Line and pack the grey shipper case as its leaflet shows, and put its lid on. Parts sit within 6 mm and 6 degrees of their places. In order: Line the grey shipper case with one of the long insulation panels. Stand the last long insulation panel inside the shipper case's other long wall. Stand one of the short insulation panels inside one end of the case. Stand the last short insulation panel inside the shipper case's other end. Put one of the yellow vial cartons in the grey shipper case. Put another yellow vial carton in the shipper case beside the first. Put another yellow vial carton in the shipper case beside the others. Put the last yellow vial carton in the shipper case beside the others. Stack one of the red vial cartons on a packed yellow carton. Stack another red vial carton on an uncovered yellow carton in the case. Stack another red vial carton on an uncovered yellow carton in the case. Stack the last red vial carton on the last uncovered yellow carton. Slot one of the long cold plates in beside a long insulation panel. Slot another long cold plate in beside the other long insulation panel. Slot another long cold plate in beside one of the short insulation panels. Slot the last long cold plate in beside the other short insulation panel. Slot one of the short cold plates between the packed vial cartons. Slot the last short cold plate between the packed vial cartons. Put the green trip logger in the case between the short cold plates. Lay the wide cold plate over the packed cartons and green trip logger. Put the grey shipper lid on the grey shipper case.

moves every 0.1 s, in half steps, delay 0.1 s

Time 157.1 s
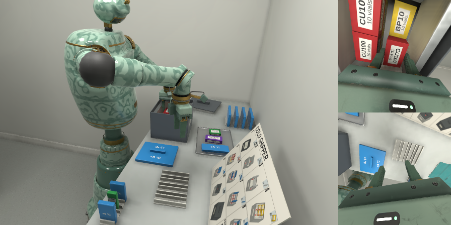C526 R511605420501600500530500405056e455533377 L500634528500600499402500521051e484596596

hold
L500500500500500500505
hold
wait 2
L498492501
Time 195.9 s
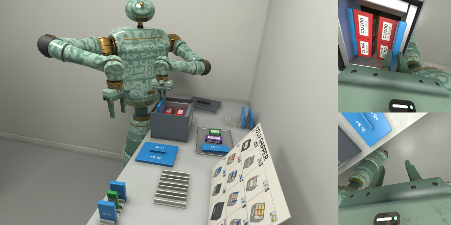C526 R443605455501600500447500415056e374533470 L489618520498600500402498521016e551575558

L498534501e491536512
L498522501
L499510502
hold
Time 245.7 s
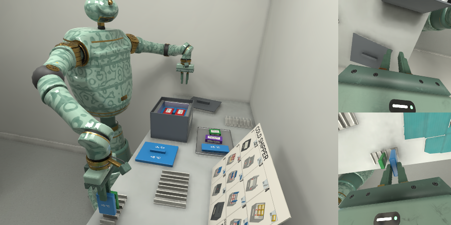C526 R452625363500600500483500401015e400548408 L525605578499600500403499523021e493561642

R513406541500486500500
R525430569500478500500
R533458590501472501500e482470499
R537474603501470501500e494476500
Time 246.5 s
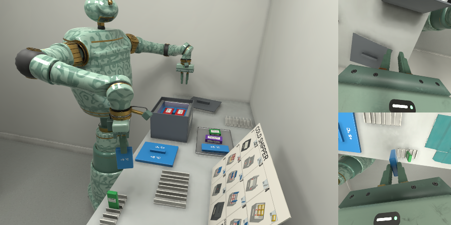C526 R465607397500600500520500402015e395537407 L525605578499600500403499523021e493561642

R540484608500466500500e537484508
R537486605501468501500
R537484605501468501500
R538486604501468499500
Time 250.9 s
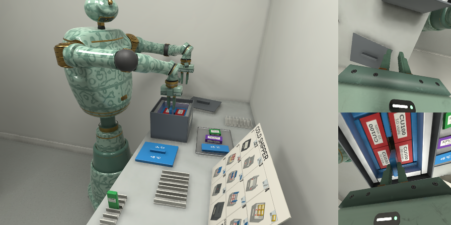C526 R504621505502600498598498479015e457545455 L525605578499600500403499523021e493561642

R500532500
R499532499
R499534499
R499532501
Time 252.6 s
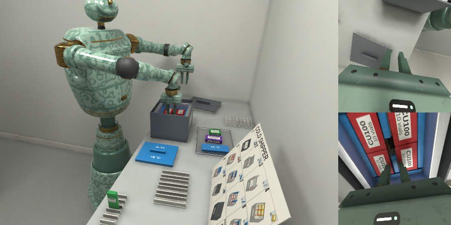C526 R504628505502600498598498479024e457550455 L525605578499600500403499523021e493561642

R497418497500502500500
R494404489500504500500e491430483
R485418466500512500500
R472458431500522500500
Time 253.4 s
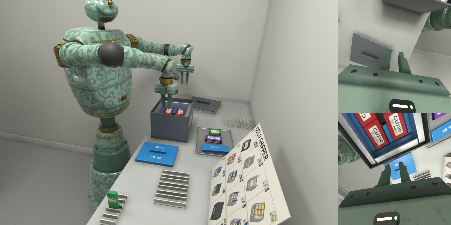C526 R495611482502600499588497453024e444535434 L525605578499600500403499523021e493561642

R459516399501534501500
R459516399499534501500
R460516397499534501500
R462514399500534500500
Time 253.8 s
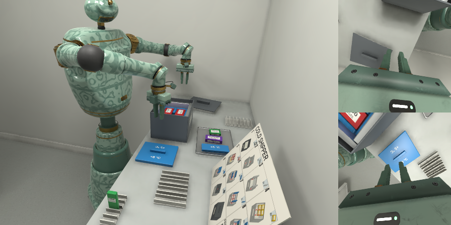C526 R487614460502600499574498433024e430536421 L525605578499600500403499523021e493561642

R460514400500534500500
R460514400501534501500
R462514399501534501500e436504469
R462514399499532501500
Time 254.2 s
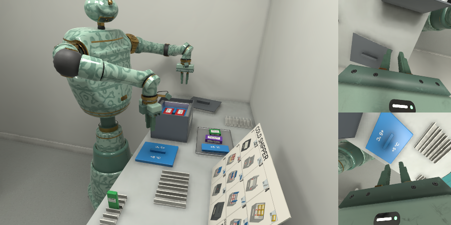C526 R478617439501600500555499417024e415538413 L525605578499600500403499523021e493561642

R462512402499532501503
R460514400500534500500
R460514397500534500500
R460514397500532500500
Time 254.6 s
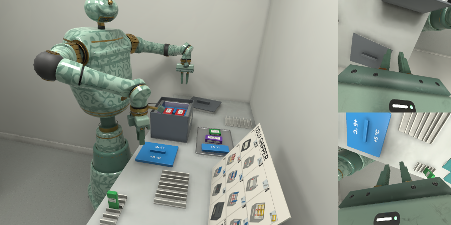C526 R470620418501600500533500406027e403541409 L525605578499600500403499523021e493561642

R460514400499534501500
R460514400499534501500
R462514399500534500500e473504496
R463514400500532500500
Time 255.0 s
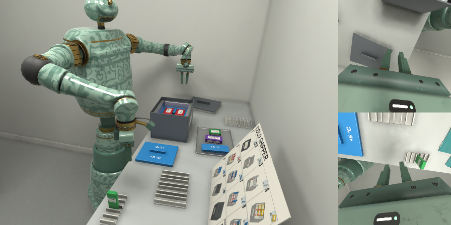C526 R462624396500600500510500400027e395543407 L525605578499600500403499523021e493561642

R463516400500532500500
R462524404499532501500
R469534423497528500500
R482546452499518499500
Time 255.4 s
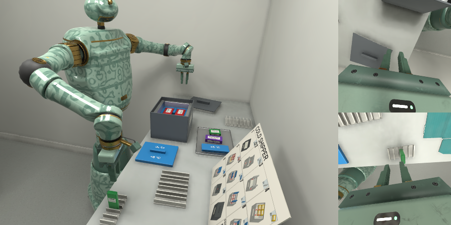C526 R454629377500600500487500401027e395546407 L525605578499600500403499523021e493561642

R494542477
R498522493
hold
hold
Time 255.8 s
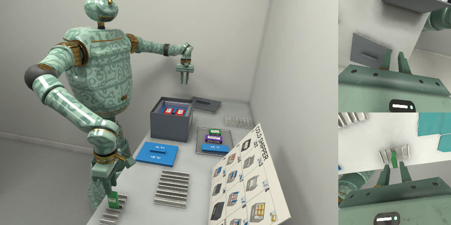C526 R453634374500600500484500401027e397550407 L525605578499600500403499523021e493561642

hold
R501510501499502501500
R504520501
R504524501500502500500
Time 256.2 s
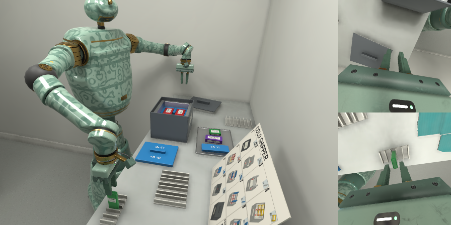C526 R454636374500600500483500401027e398550408 L525605578499600500403499523021e493561642

R501520501
R500516500
R499510501
hold
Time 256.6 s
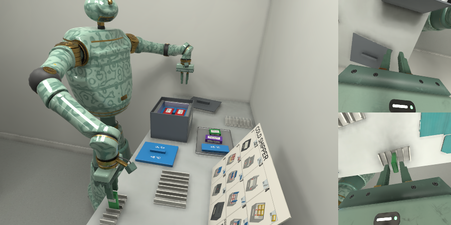C526 R454640374500600500483500402027e399552408 L525605578499600500403499523021e493561642

R500500500
hold
R500500500500500500497
hold
R500498500500500500497
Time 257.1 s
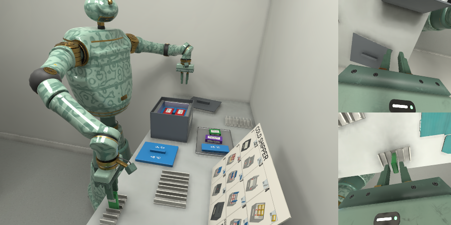C526 R454640374500600500483500402024e399553408 L525605578499600500403499523021e493561642

hold
R499498501500500500497
R499500501
R500500500500500500497
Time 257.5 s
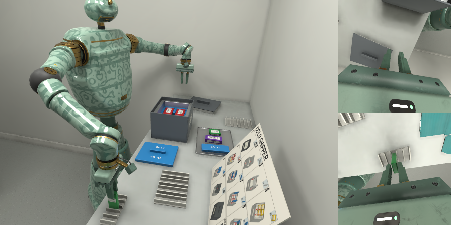C526 R454640374500600500483500402018e399553408 L525605578499600500403499523021e493561642

hold
R500498500500500500497
hold
R499498501500500500497
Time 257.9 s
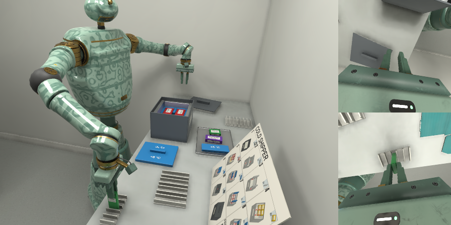C526 R454640374500600500483500402013e400553408 L525605578499600500403499523021e493561642

hold
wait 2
R500474500
R502448507500498500500
R512434534500490500500e477458495
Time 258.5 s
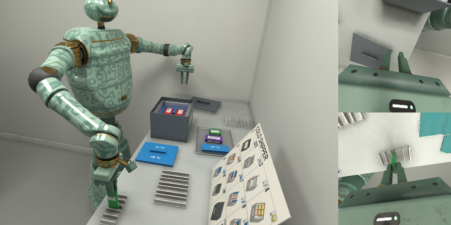C526 R454635374500600500483500401013e397550408 L525605578499600500403499523021e493561642

R522434563500480500500
R530438584500474500500
R533442593501472501500
R533444593501472501500
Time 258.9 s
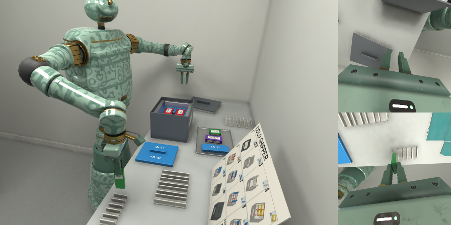C526 R460622390500600499500499400013e394543407 L525605578499600500403499523021e493561642

R534444594501472501500
R533444596501470501500
R534444597501470501500e528466508 Le500500500
R536444596500470500500
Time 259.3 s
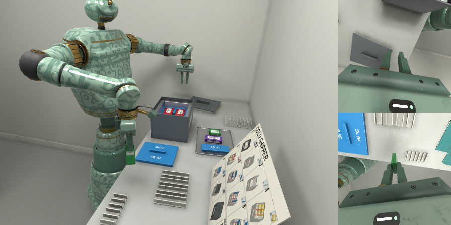C526 R467611409500600499520500402013e398537408 L525605578499600500403499523021e493561642

R537446597500470500500
R536450598501470501500
R536454598501470501500
R536460601501470499500
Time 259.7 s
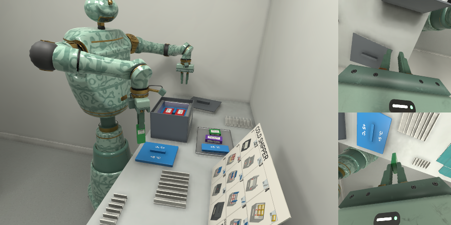C526 R475600430499600499541499409013e407530411 L525605578499600500403499523021e493561642

R536464601501470499500
R537468603501468501500
R538472604501468501500e569470541
R538478604500468500500
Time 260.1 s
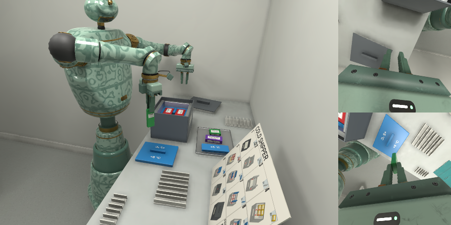C526 R483593451499600499561500421013e421525418 L525605578499600500403499523021e493561642

R537482605501468499500
R539488607501468499500
R539494607501466499500
R540498608500466500500
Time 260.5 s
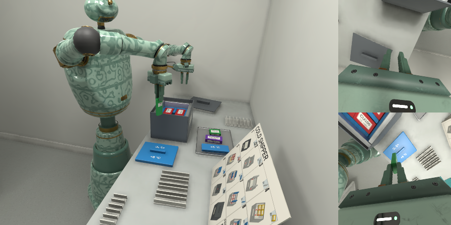C526 R491591474500600499578500437013e436523430 L525605578499600500403499523021e493561642

R539500607500468500500
R537502605501468499500
R537504605501468499500
R538504604501468499500
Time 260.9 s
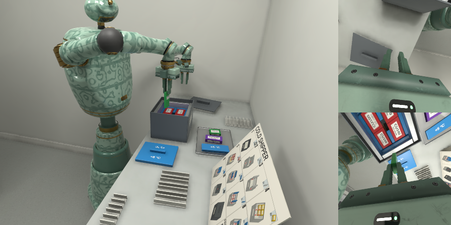C526 R499591496500600499591500457013e449525446 L525605578499600500403499523021e493561642

R538506604501468499500
R534518591501472499500
R527534570501478499500
R515550539501488499500
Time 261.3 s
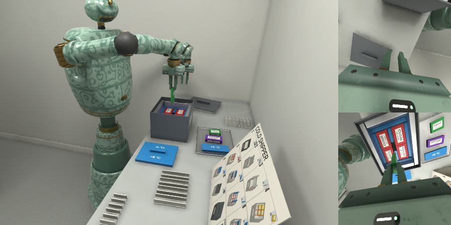C526 R506595515499600500597500477013e458531463 L525605579499600500403499523021e493561642

R506562511
R500564497
R499556496
R500534497499500499500
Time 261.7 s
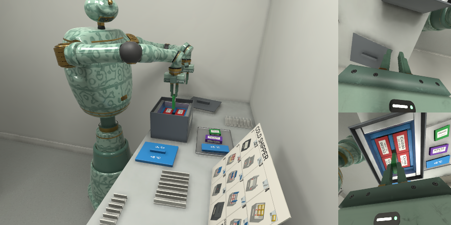C526 R507608517500600500598500478013e460539464 L525605578499600500403499523021e493561642

hold
hold
hold
hold
hold
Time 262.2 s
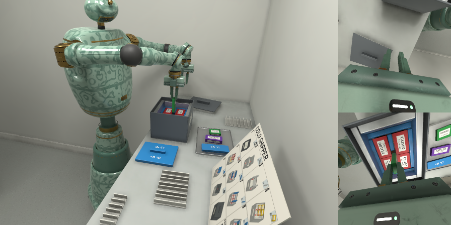C526 R507609517500600499598500478013e460540464 L525605578499600500403499523021e493561642

hold
R499500499
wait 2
R500498500
hold
R496502501
R492510503501500499500e499498496
R492516503501500496500
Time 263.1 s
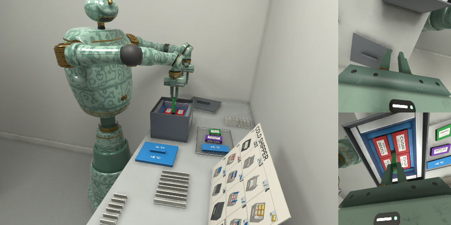C526 R507610517500600500598499478013e460540464 L525605578499600500403499523021e493561642

R496518501
R497524500
R500530500
R500536500
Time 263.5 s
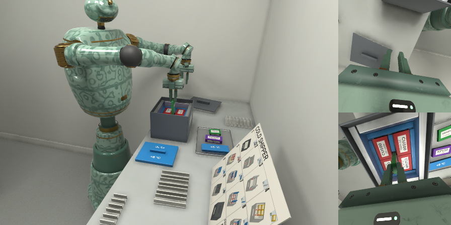C526 R506615517502600500598498478013e460543464 L525605578499600500403499523021e493561642

R500538500
R500538500
R500532500
R500532500
